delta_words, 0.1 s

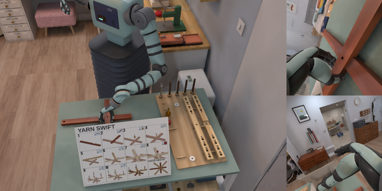R -321 590 1159, 75 42 -52, -56 -4 -83, 81, tips 13 -10 103, 18 89 104, 3 90 105. L -209 1159 927, 3 93 -36, 100 0 9, 26, tips 13 -20 104, 19 -59 105, 5 -58 105. Base. Camera 1185, 0 72 70, 100 1 0

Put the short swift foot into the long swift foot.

L left 2 tipaway 0 close 15t502474491i500512497m500513495 B500500500
